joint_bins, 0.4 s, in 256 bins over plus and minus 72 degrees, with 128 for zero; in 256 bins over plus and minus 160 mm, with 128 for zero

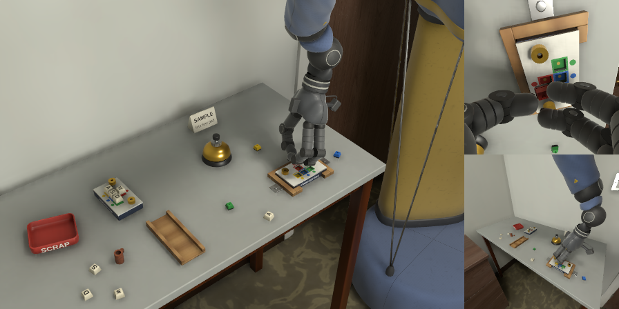R joints 110 39 137 141 44 -47 88, 271 -587 42, 23 -23 -94, 93 33 15, 3, tips 0 -15 159, 15 14 161, -15 7 158. Torso joints 778. Camera 1293 -825 919, -77 7 -64, 9 100 0

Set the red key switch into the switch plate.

128 127 129 128 128 128 128 0 128 128 128 128 128 128 128 128 128 128
